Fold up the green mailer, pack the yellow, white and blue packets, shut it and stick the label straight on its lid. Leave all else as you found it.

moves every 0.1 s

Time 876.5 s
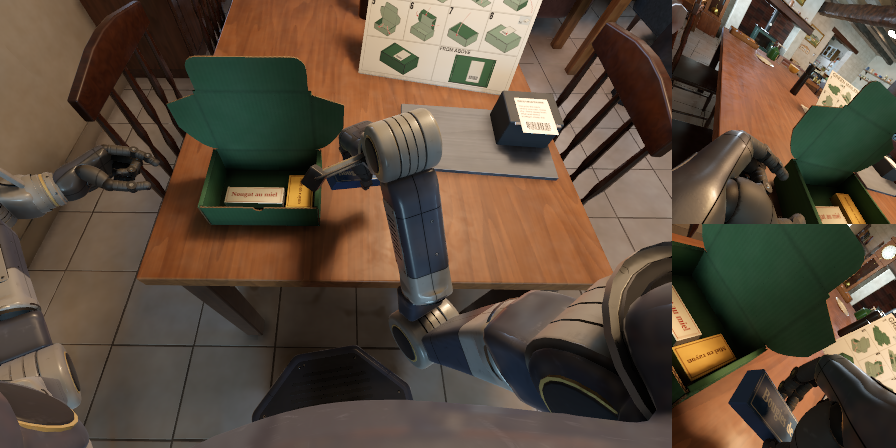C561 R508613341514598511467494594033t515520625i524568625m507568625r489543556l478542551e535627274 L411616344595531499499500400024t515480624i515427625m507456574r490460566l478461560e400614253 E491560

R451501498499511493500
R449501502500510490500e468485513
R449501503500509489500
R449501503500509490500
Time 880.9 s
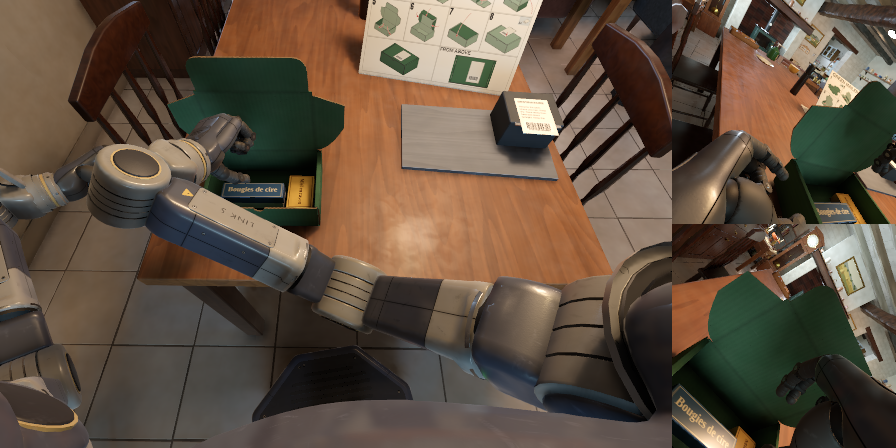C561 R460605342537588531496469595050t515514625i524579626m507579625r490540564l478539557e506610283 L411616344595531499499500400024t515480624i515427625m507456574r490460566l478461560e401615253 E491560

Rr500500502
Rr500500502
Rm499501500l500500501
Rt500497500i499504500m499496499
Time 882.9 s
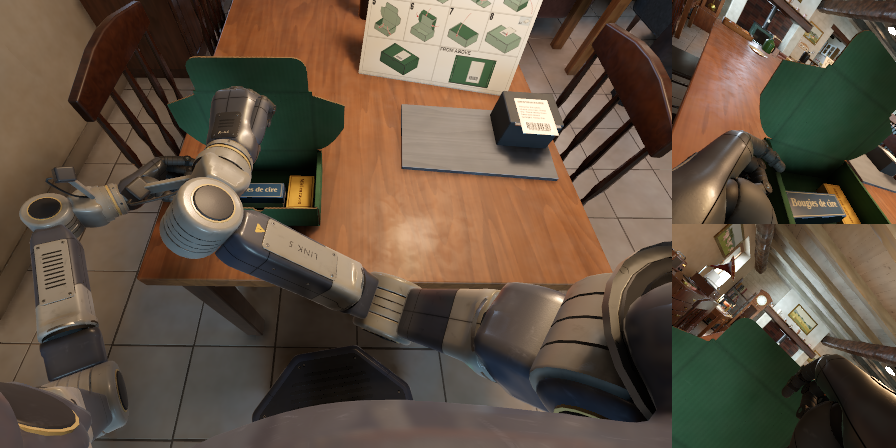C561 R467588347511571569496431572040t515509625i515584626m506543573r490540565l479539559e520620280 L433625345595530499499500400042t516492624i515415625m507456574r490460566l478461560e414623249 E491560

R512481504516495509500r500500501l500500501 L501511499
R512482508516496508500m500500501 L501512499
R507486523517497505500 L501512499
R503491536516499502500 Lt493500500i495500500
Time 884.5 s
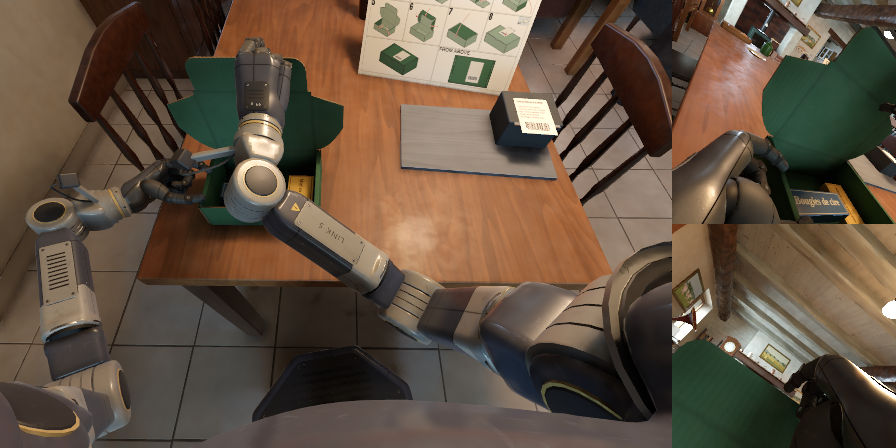C561 R470581368501547588501412547049t515503625i515591626m506543574r490540566l478539560e531623282 L433627345595530500499502400034t522486624i520416626m507456568r491460561l479460555e414624249 E491560

Lt493503500i495501500m500500499l500499499
R500500500 Lt493504500m500500501r500499501l500500501
Li495500500m500500503r500500502
Lr500500502l500501502
R500504500501500500500 Lt493504500m500500502r500500502
R501513499502500500500 Lm500500502l501500502
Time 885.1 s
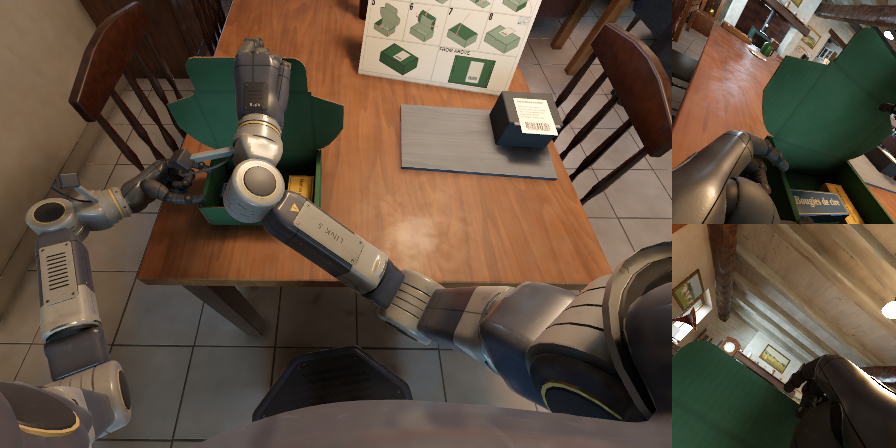C561 R470582368501546589501411546049t515503625i515591626m506543574r490540566l478539560e531623282 L433627345595530500499502400035t522486624i520416626m507456570r490459562l478460556e414624249 E491560

R501517499504500500500
R501515501508500500500 Lr500501501
R501513502512500500500
R501512503515500500500i500495500 Lm500500501
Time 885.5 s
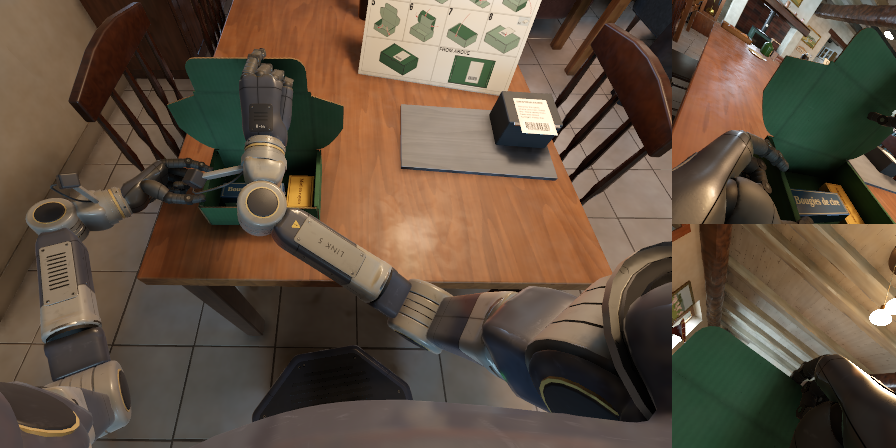C561 R470587368501535594501406535053t515503625i515597624m506543574r490540566l478539560e535626279 L433627345595530500499502400035t522486624i520416626m507456572r490460564l479460558e414624250 E491560

R500514501513500500500i500492501 Lt493505500i495500499
R500518497508500500500i500489502
R500521493504500499500i500486503 Lr500500501
R501524491t500510500i500475504m500500498r500500498l501500499
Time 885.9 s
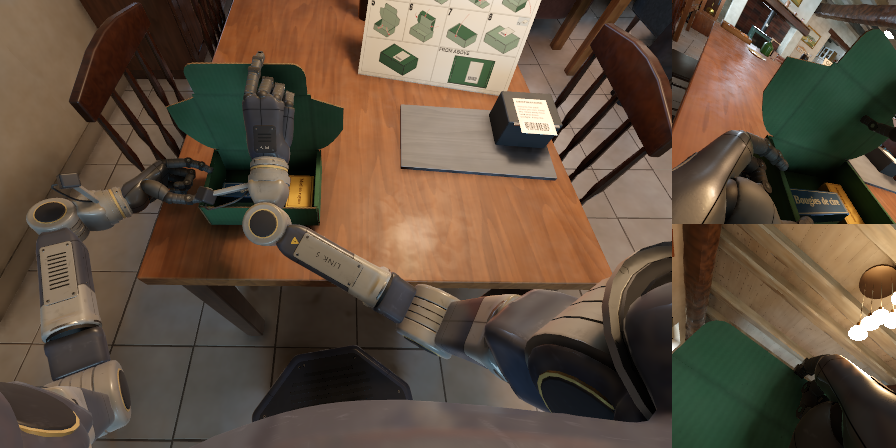C561 R470590367501520598501402520057t515503625i515607621m506543574r490540566l478539560e538627277 L432627345595530500499502400035t522486624i520416626m507456573r490460564l479460558e414624250 E491560

R501526490t501523499i501460504m500500497r500500497l501500497
R500529491t502534496i503445502m500500497r500500497
R501529490498501500500t500490500i501480505m500500502r500500502l500500501
R502517483502500500500i500503500r500500502
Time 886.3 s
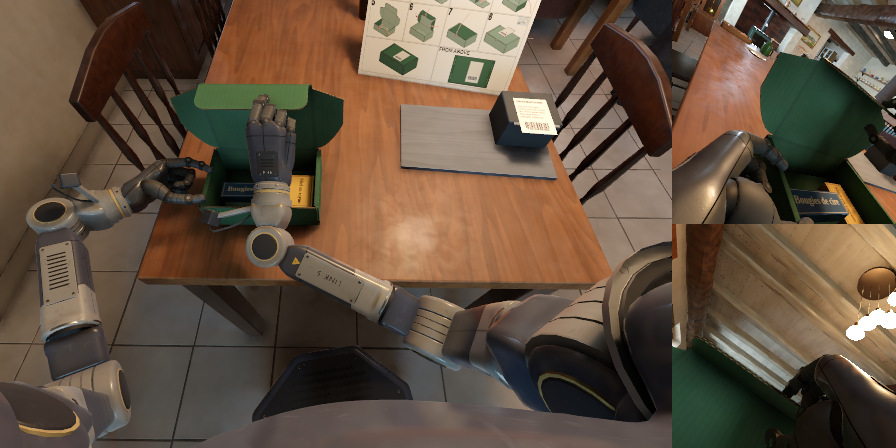C561 R470599360501520598500402520018t516527624i516576626m506543572r490540564l479539557e540629273 L433627345595530500499502400036t522487624i520416625m507456573r490460565l479460558e414624250 E491560

R502518485503500500500i499515500r500500502
R502524497504501500500i499505499r500500501l500500501
R501523505503500500500t500497499i499500500
R501513505501500500500i499495500
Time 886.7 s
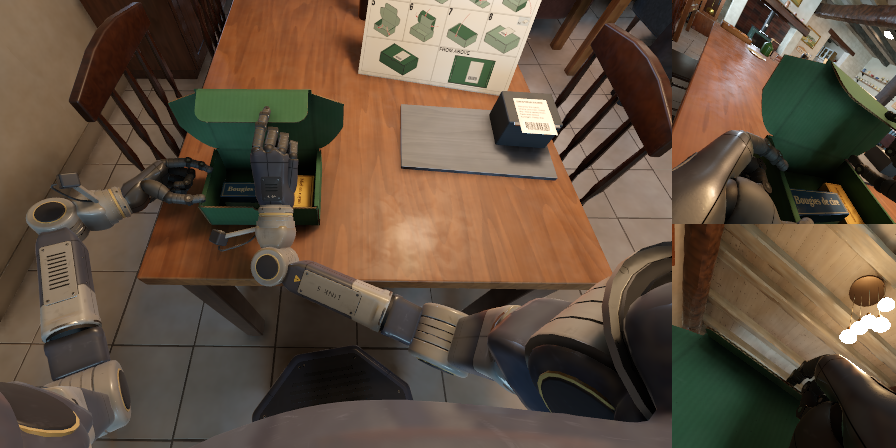C561 R470606357501514599500401514052t515504625i515598624m506544574r490540566l479539559e542629271 L433627345595530500499502400036t522487624i520416626m507456573r490460565l479460558e414624250 E491560

Ri499492501
Ri499490501
Ri500489502
R503500491i500488502
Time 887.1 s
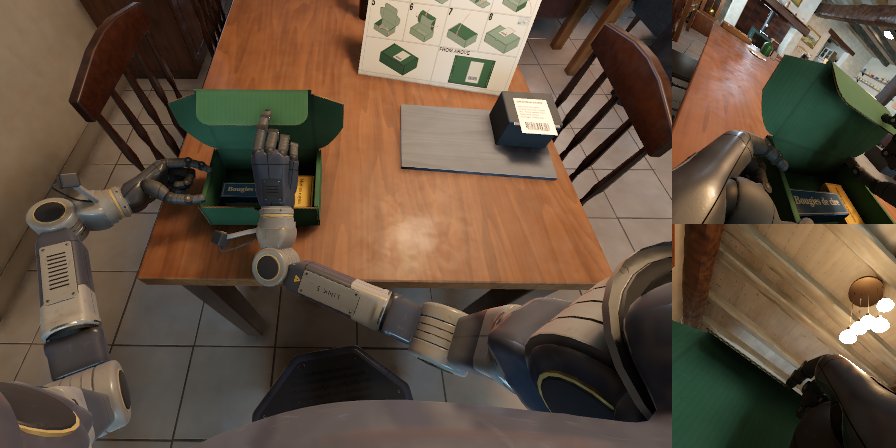C561 R470607358501513599500401513052t515503624i515596624m506544575r490540566l479539560e542629271 L433627345595530500499502400036t522487624i520416626m507456573r490460565l479460558e414624250 E491560

R505498471i500488501
R509499464498501503500i500489501
R512501474496501508500
R513502487494501512500
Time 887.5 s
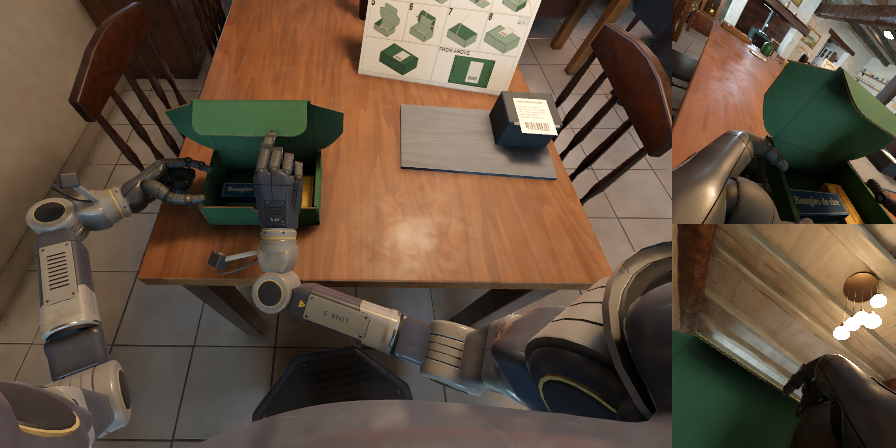C561 R473607345501516599505401516047t515503624i515586626m506544575r490540566l479539560e546631264 L432627345595530500499502400036t522487624i519416626m507456573r490460565l479460558e414624250 E491560

R513500496494500515500i499500500
R513498499493500517500i500505499
R513497500492501517500i500506499
R512497500493501517500
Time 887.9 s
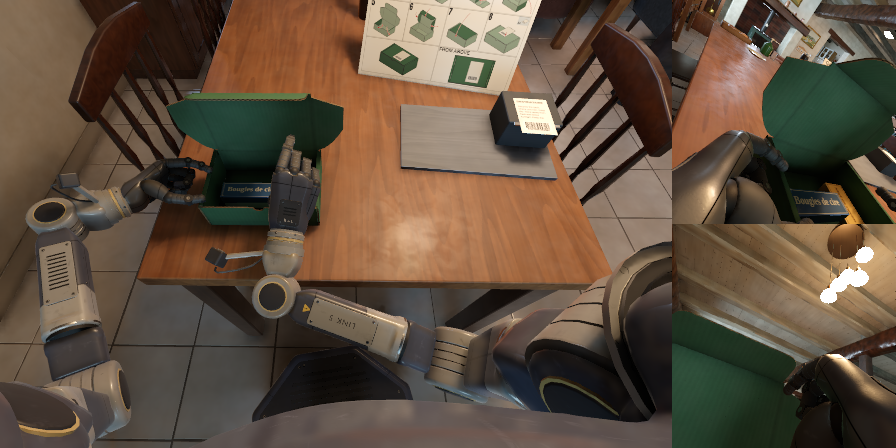C561 R479607344496526596529408526048t515503624i515588625m506544575r490540566l479539560e547631262 L433627345595530500499502400036t522487624i519416626m507456573r490460565l479460558e414624249 E491560

R512498501493501517500i500503500
R513498501492501517500
R513498500492500517500
R513498500493500516500
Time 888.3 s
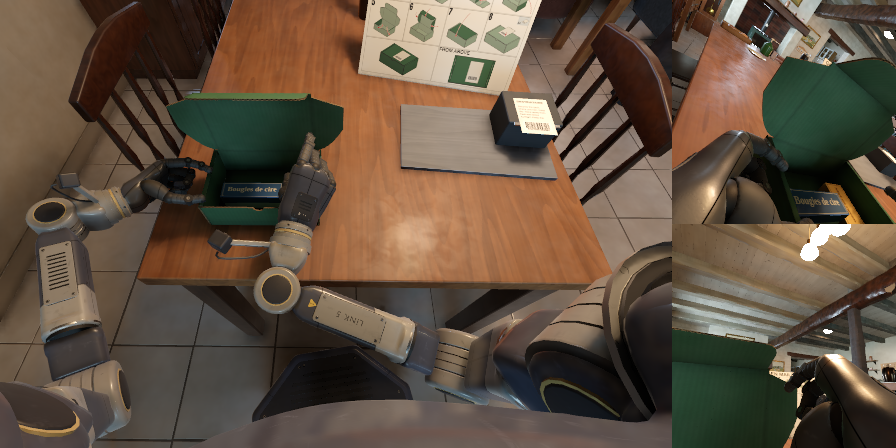C561 R484607344488535593552422536050t515503624i515591625m506544575r490540566l479539560e547631261 L433627345595530500499502400036t522487624i520416626m507456573r490460565l479460558e414624249 E491560

R513498501493501516500
R512498501493501517500
R513498502493501517500
R514499505492501517500
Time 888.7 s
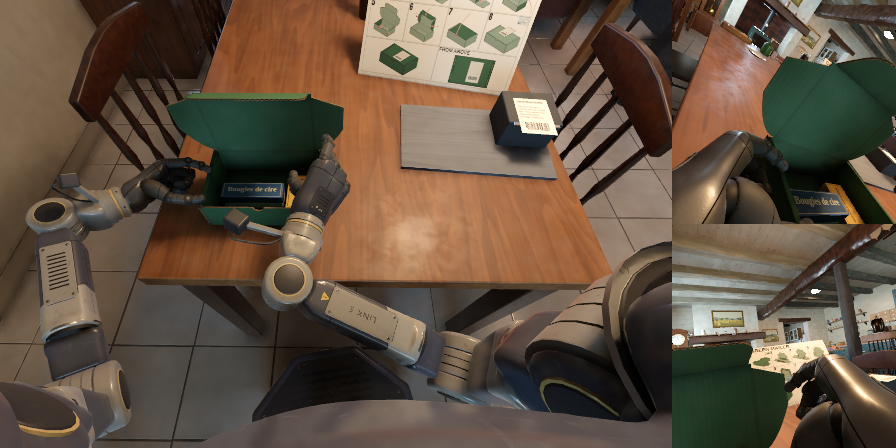C561 R489606344479540589570443542050t515503624i515591625m506544575r490540566l479539560e548631260 L433627345595530500499502400036t522487624i519416626m507456573r490460565l479460558e414624250 E491560

R513500508492500516500
R513500509493500516500
R514500510493500517500
R514500510493501517500
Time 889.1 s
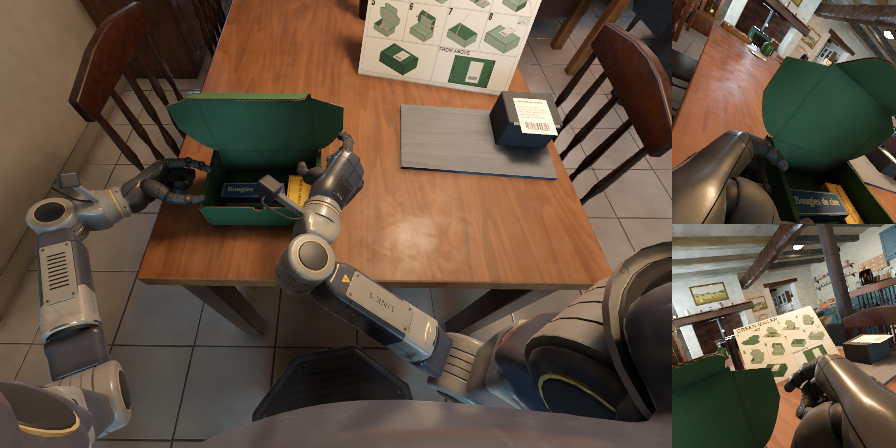C561 R495606348468543584582468548050t515503624i515591625m506544575r490540566l479539560e549631259 L433627345595530500499502400036t522487624i519416626m507456573r490460565l479460558e414624250 E491560

R514500509492501516500
R514500511492500516500
R513501512493500516500
R509501522495501512500
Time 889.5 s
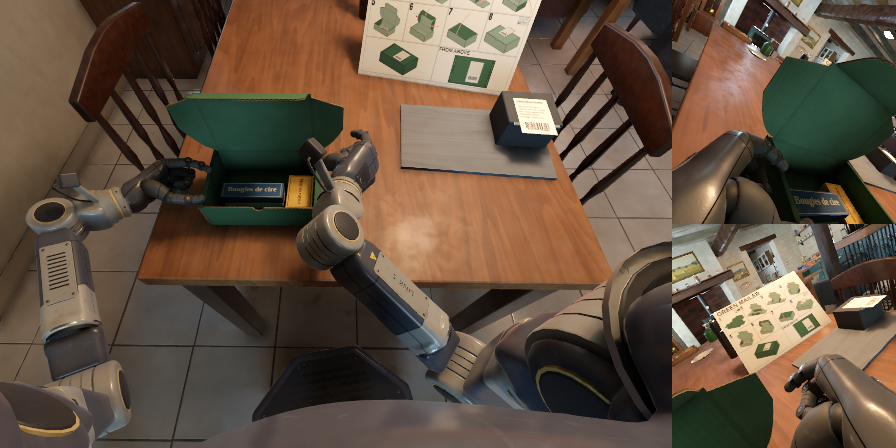C561 R500606353457543580587495549050t515503624i515591625m506544575r490540566l479539560e548631259 L433627345595530500499502400036t522487624i519416626m507456573r490460565l479460558e414624250 E491560

R502502538
R498503537
R499502518500500500500
hold
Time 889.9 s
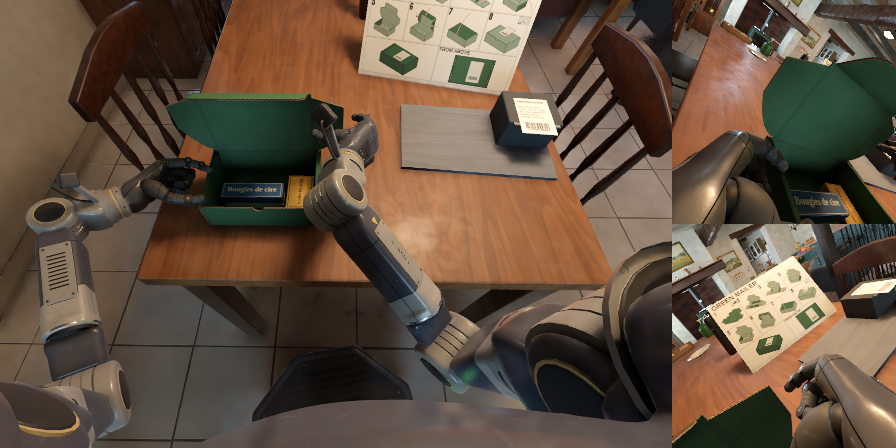C561 R501607365456542579587500549050t515503624i515591625m506544575r490540566l479539560e545630266 L433627345595530500499502400037t522488624i520417625m507456573r490460565l479460558e414624249 E491560

hold
hold
hold
hold
R499501500
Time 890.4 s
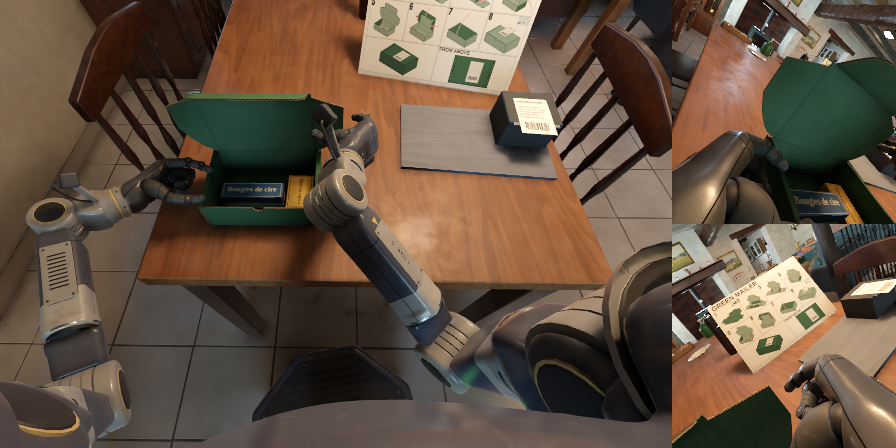C561 R501607365456542579587500549050t515503624i515591625m506544575r490540566l479539560e545630266 L433627345595530500499502400036t522488624i519416626m507456573r490460565l479460558e414624249 E491560

hold
R499500500
hold
hold
R492500498
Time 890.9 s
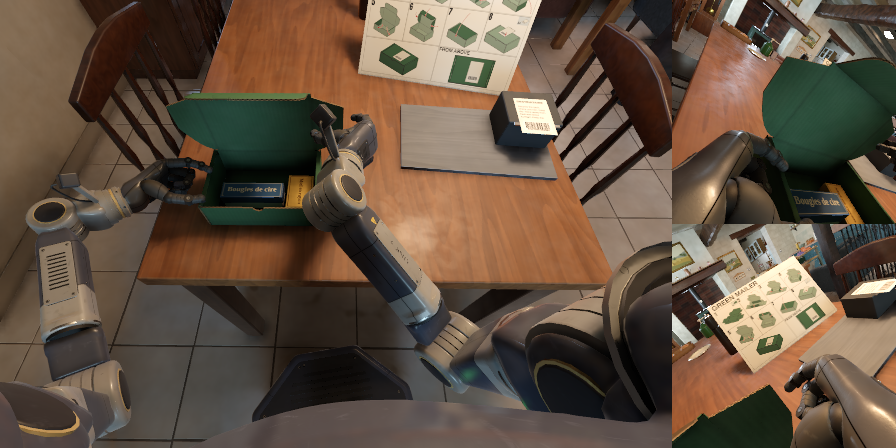C561 R500607365456542579587500549050t515503624i515591625m506544575r490540566l479539560e545630267 L432627345595530500499502400036t522488624i519416626m507456573r490460565l479460558e414624249 E491560

R484500496500501500500
R483501495500506500500
R487500497500512500500
R491500498500515500500
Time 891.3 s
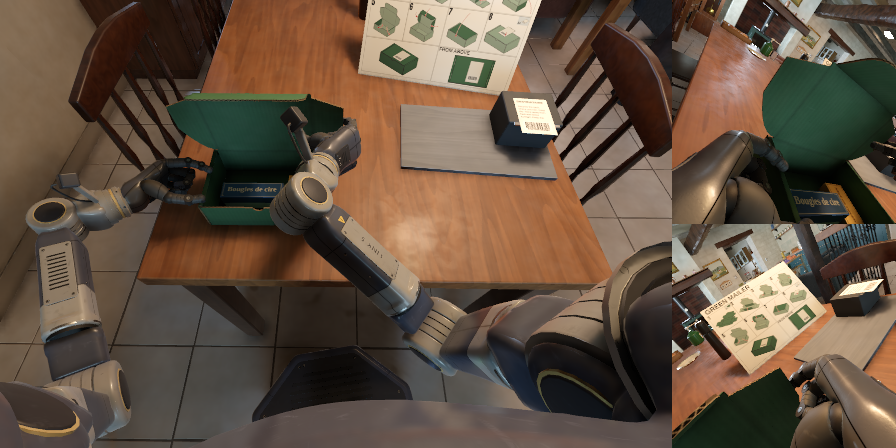C561 R494608364466542584593500537051t515503624i515593625m506544575r490540566l479539560e540629272 L432627345595530500499502400036t522488624i520416626m507456573r490460565l479460558e414624249 E491560

R494500497500515500500i500498500
R494500492500512500500
R493500487500506500500
R492500483500497500500i501495501
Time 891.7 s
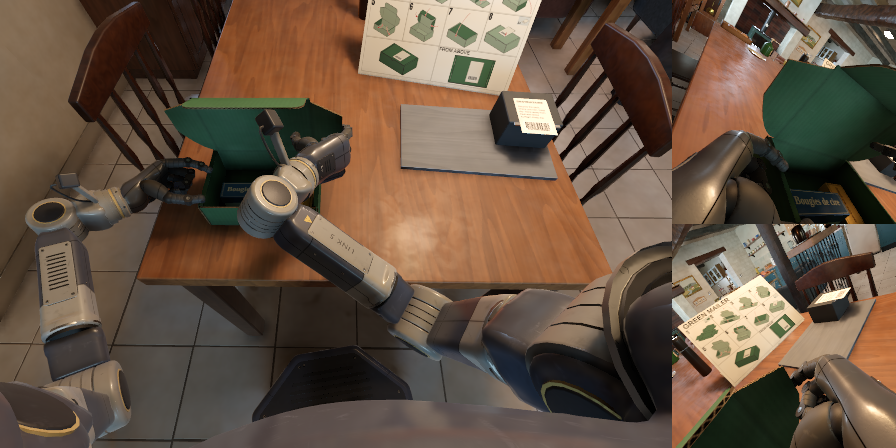C561 R492607360478542588597500524052t515503624i515595624m506544575r490540566l479539560e534626277 L432627345595530500499502400037t522488624i519416625m507456573r490460565l479460558e414624249 E491560

R491501482499489500500i501493501
R488502483499485500500
R485503484500483500500i500490502
R482504484500482500500i500491502
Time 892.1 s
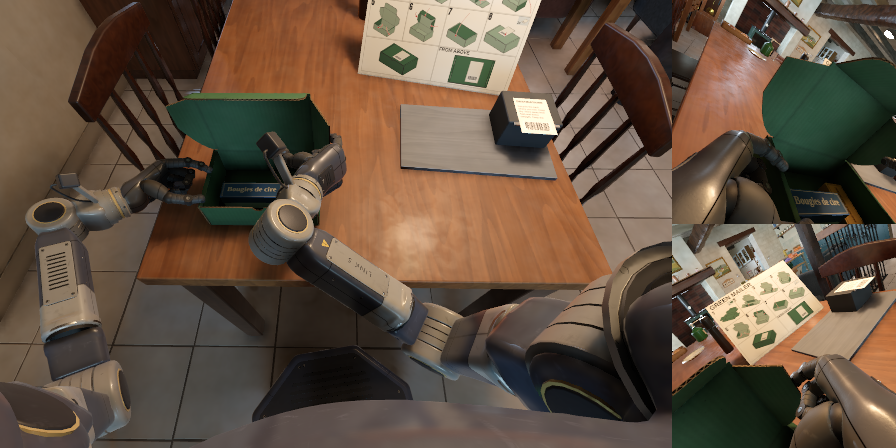C561 R486608353459542581589500545050t515503624i515592625m506544575r490540566l479539560e539629270 L432627345595530500499502400036t522488624i519416625m507456573r490460565l479460558e414624249 E491560

R480504486500481500500i500492501
R480502492500482500500
R482500499500485500500
R481499509500491500500
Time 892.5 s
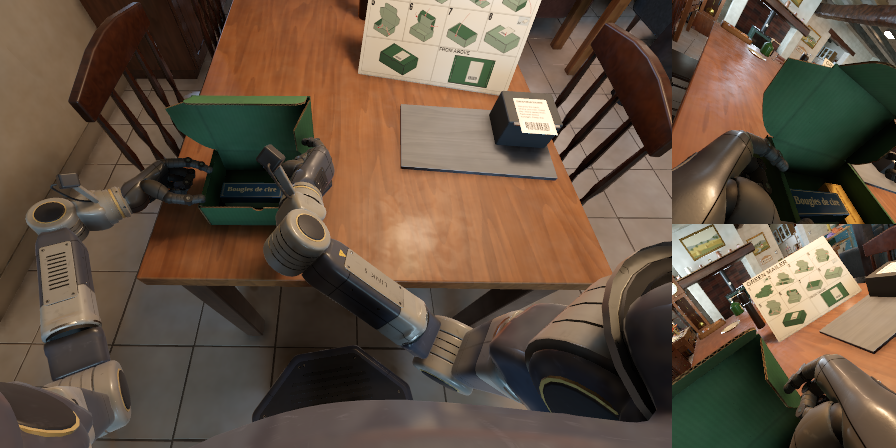C561 R477609350442542569576500564049t515503624i515589626m506544575r490540566l479539560e544630266 L432627345595530500499502400036t522488624i519416625m507456573r490460565l479460558e414624250 E491560

R480498518500498500500
R482498525500502500500
R487499528500505500500i501498500
R494502529500506500500i501500500
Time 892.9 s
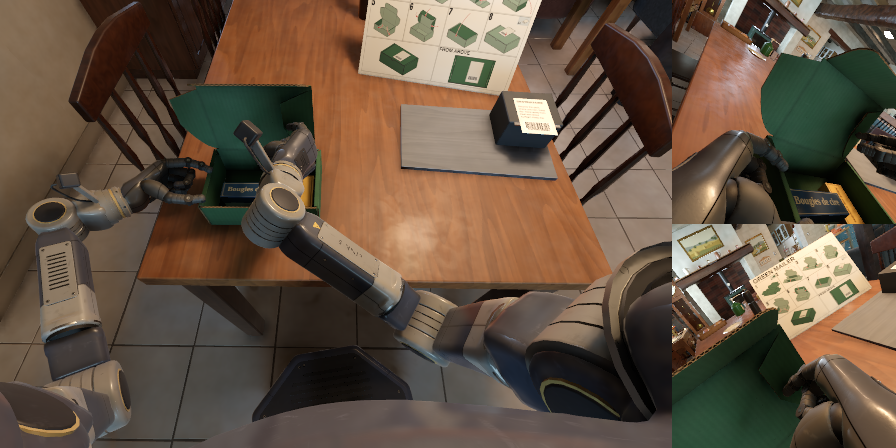C561 R471608361445542572579500561047t515503624i515585626m506544575r490540566l479539560e537627275 L433627345595530500499502400036t522488624i520416625m507456573r490460565l479460558e414624249 E491560

R498503527500505500500i501502500
R500502517500503500500i500504500
Ri500505500
Ri500506500
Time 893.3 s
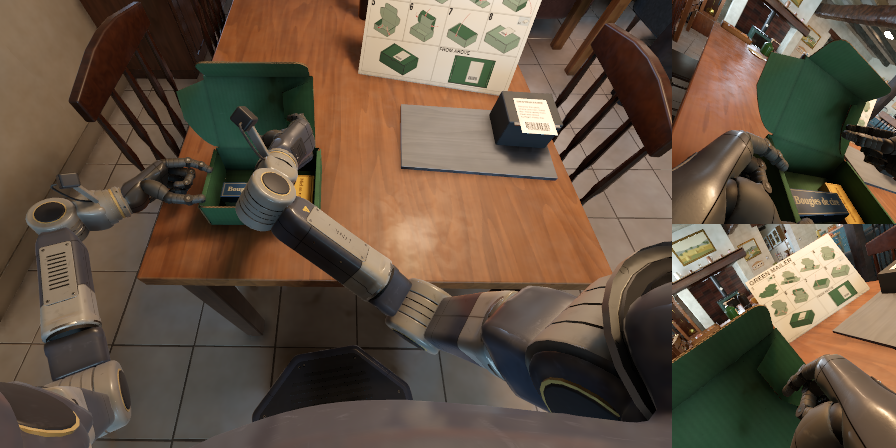C561 R470609367448542574582500558047t515503624i515585626m506544575r490540566l479539560e534625279 L433627345595530500499502400036t522487624i519416625m507456573r490460565l479460558e414624250 E491560

Ri500507499
R502500499i500508499
R504499487500497500500i500508499
R506498473500493500500i500507499
R511498469500493500500
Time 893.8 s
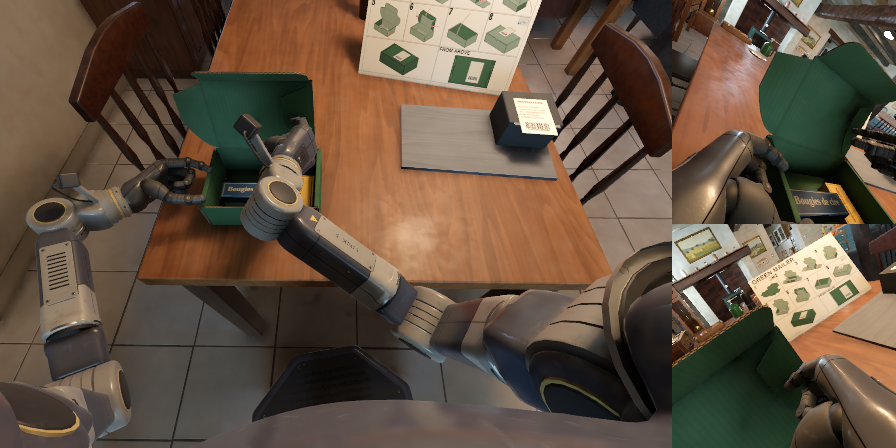C561 R471608361444542571579500562050t515503624i515592625m506544575r490540566l479539560e537627275 L433627345596530500499502400037t522488624i519416625m507456573r490460565l479460558e414624249 E491560

R517499470500494500500i500503500
R524500474500495500500i500501500
R530501477500496500500i500499500
R537501475500493500500i500497500
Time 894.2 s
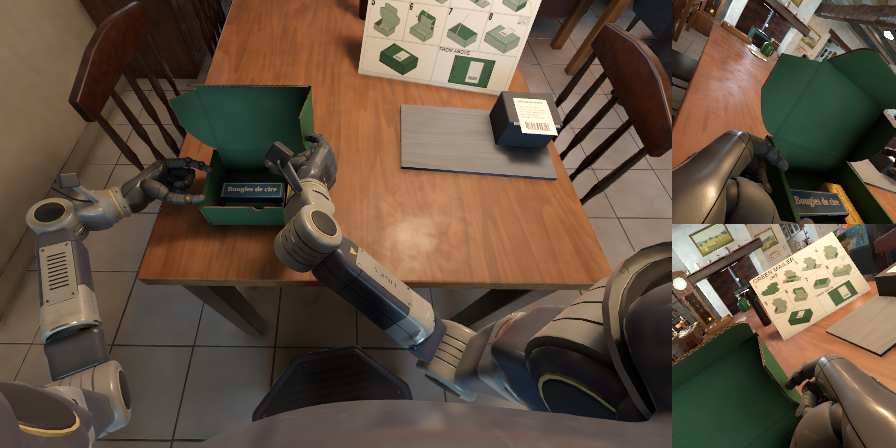C561 R481608349439543567574500568051t515503624i515594625m506544575r490540566l479539560e547631262 L433627345595530500499502400037t522488624i519416625m507456573r490460565l479460558e414624249 E491560

R539501472500489500500i500497500
R531503478500486501500i500497501
R521506488500484502500
R513508496501483503500
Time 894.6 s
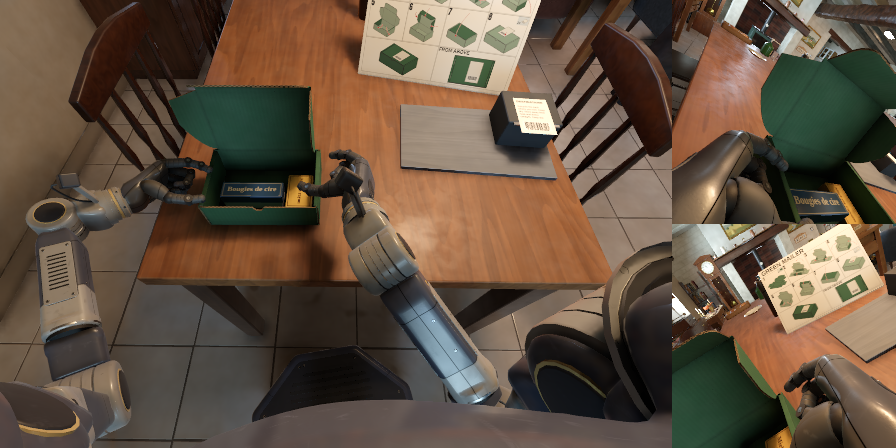C561 R494610339426542552558501581050t515503624i515591625m506544575r490540566l479539560e557629238 L432627345595530500499502400036t522487624i519416625m507456573r490460565l479460558e414624250 E491560

R508510499502483503500
R507510501501483503500
R506510501501483503500
R506509501501483503500
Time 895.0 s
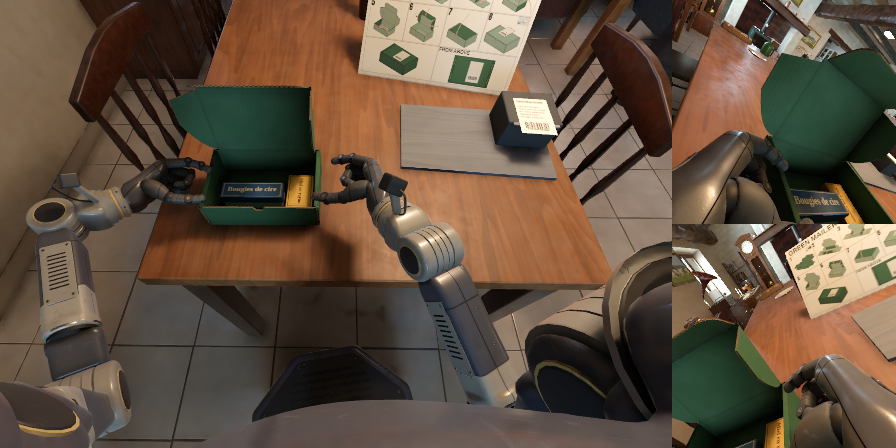C561 R497614339413537532535501594050t515503624i515590626m506544575r490540566l479539560e560627231 L432627345595530500499502400037t522488624i519416625m507456573r490460565l479460558e414624250 E491560

R506509501501483503500
R505509501501482503500
R505510502501482503500
R493511506501485503500
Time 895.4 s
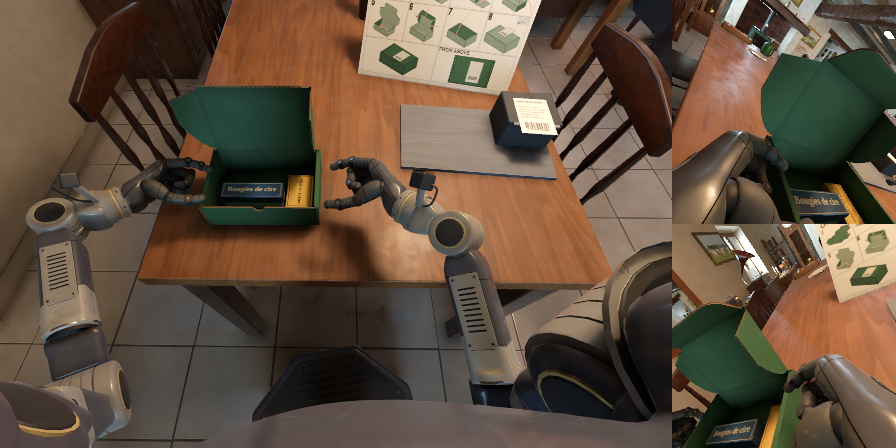C561 R499618338406533509509501600050t515503624i515590626m506544575r490540566l479539560e557629235 L432627345595530500499502400037t522488624i519416625m507456573r490460565l479460558e414624250 E491560

R478513511501491502500
R478510509501496501500
R490504504
hold
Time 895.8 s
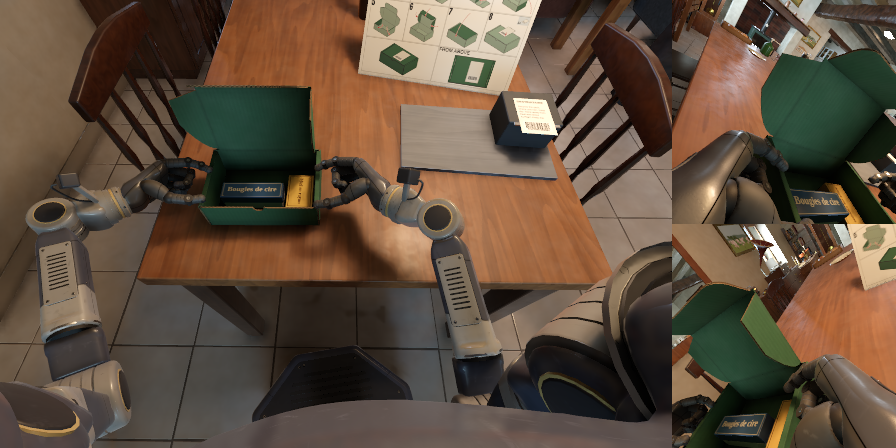C561 R493622342405531501501500600050t515503624i515590626m506544575r490540566l479539560e554631241 L433627345595530500499502400037t522488624i519416625m507456573r490460565l479460558e414624249 E491560

hold
hold
R500503500t500502500 L500500499i498499500e495498498
R500505500t500511500i500491500 L498491499t493504500l500501501
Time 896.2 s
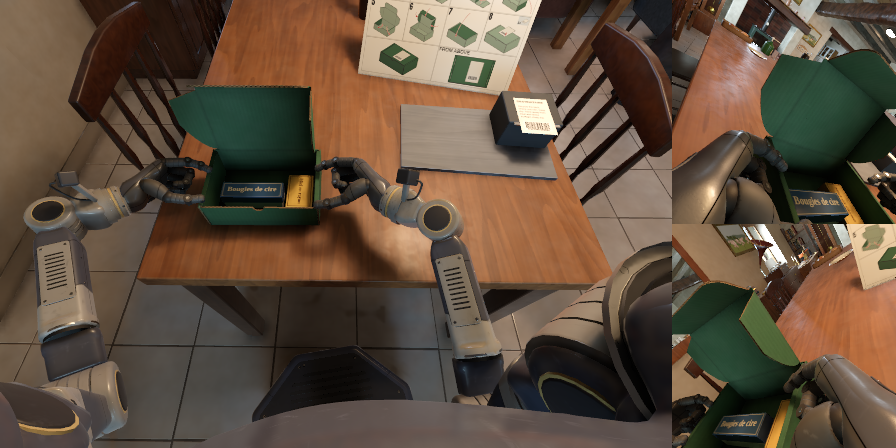C561 R493623342405531501501500600048t515504624i515590626m506544575r490540566l479539560e554630241 L432626345595530499499501400037t519488625i518416625m507456573r490460565l479460558e413623249 E491560

R500505499t500513500i500489500 L493481498498496501500t495507500i498496500m500500501
R501504498i500490500 L489474495499490501500t497507500i497494500r500500501l500500501
R501504498t500503500i500496500 L488477493499486502500t499506500m500500501l500500501
R501504499t500498500i500499500 L489483494499483502500
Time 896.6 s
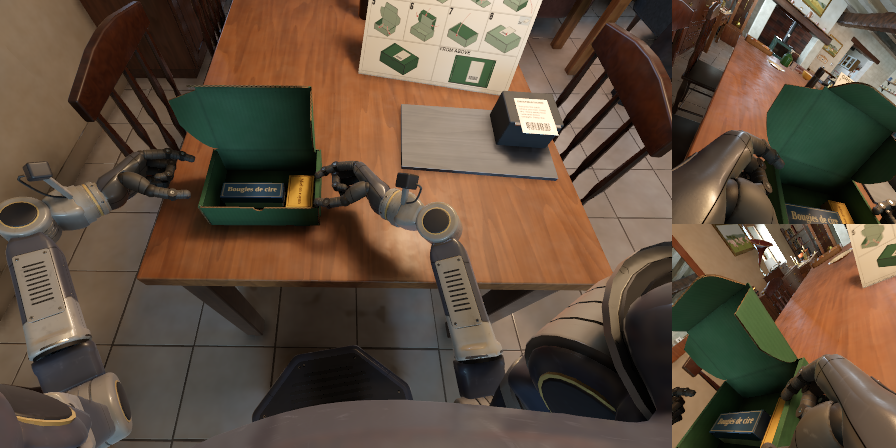C561 R493625341405531501501500600031t516515624i515579626m506544575r490540566l479539560e555630240 L428617344593533514516499401048t515496625i515410626m507456574r490460566l479461559e415625245 E491560

R500506499t500508499i501490498m500500499r500500499l500500499 L490486495499482502500i500499500
R501509499t501521496i502478495m500500497r500500497l501500497 L491487495499482502500
R501511499t501531492i503469491 L494489498499483502500
R502513499t499521495i501480495m500500497r500500497l501501497 L497491503499483502500
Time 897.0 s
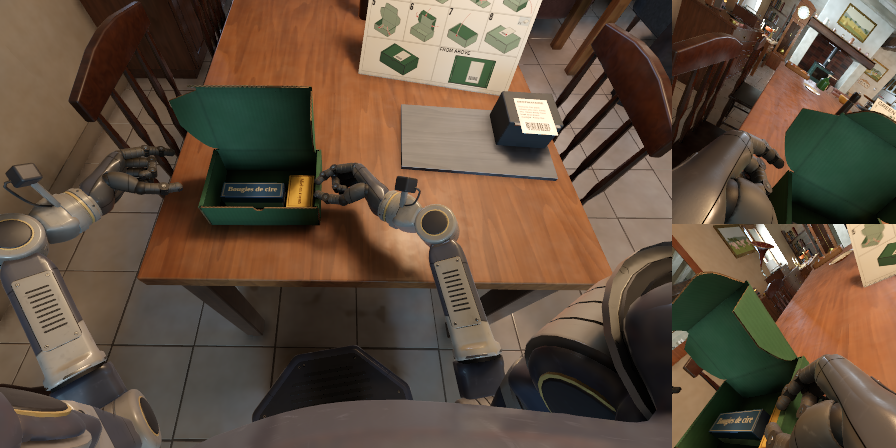C561 R492626342405530501501499600000t520537620i519560622m506544572r490540563l479539557e555630240 L424612344585536539542498409050t515497625i515409626m507456574r490460566l479461559e424628240 E491560

Rt497502500i499496499m500500497r500500497l501500497 L501493508499482502500
R503511498t496489504i497506502m500500497r500500497l500500498 L503494510499482502500
Rt496485504i497509502m500500497r500500497l500500498 L504494511499482502500
Rt496485504i497511503m500500497r500500497l500500498 L504494511499482502500
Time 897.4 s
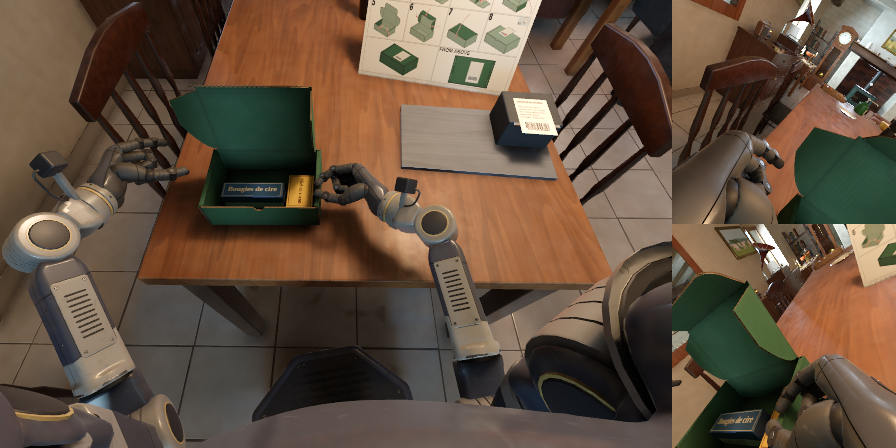C561 R492626342404529501501498600002t520535621i519560622m506544568r490540560l479539554e555630240 L424609349572539557563498422050t515497625i515409626m507456574r490460566l479461559e432631238 E491560

Rt496487503i497512503m500500497r500501498l500501498 L504494512499482502500
Rt496489502i497512503m500501498l500501499 L504495513499482502500
Rt495491501i497513502m500500501r499501501l500501501 L504496514499483502500
Rt495492501m500500502r499501502l500500502 L503496518499484502500
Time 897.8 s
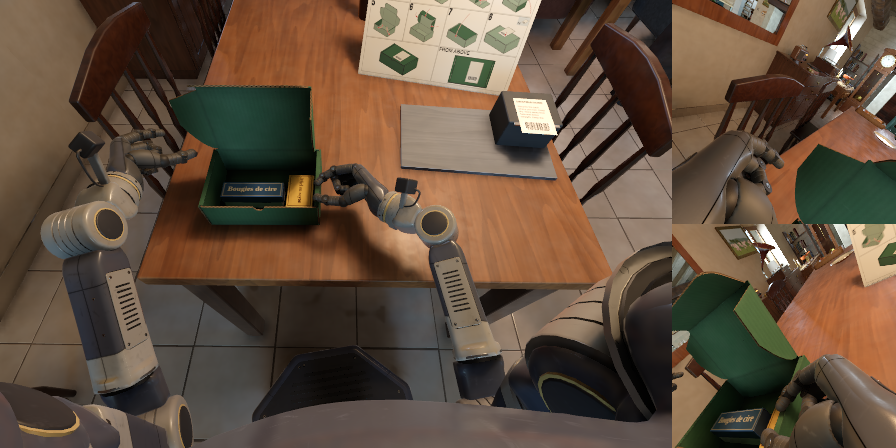C561 R492626342404529501501498600012t520526623i519562623m506544567r490541559l479540553e555630240 L424607356551542575583500444050t515497625i515409626m507456574r490460566l479461559e436631239 E491560

Ri497513502m500499503r500500503l500499503 L503498532499490501500e473495521
Rt495493501m500500503r500500503 L504502542e465491529
Rt495493501m500500503l501500502 L502503530500499500500e478493520
Ri497513503r500500502l501500502
